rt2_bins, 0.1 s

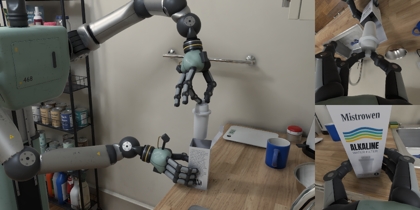R 680 123 52, 95 22 -21, 23 -97 0, 62, tips 0 -41 145, 23 38 147, 0 38 147, -23 38 147. L 696 129 302, 34 -27 -90, 55 84 -4, 10, tips 0 16 145, 23 -78 145, 0 -12 146, -23 -77 145. Camera 977 -658 558, -46 83 -32, 87 49 0

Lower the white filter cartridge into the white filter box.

0 128 128 128 128 128 128 161 128 128 128 128 128 128 128 128 128 128 128 128 128 128 128 128 128 128 255 128 128 128 128 128 128 128 128 128 128 128 128
